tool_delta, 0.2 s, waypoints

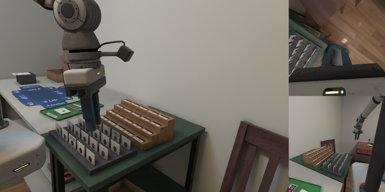R -98 187 404, 14 99 -3, -8 -2 -100, 24. Base. Camera 1238, 2 28 96, 100 -8 0

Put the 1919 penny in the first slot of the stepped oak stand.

R486444534503506481494 B500500500
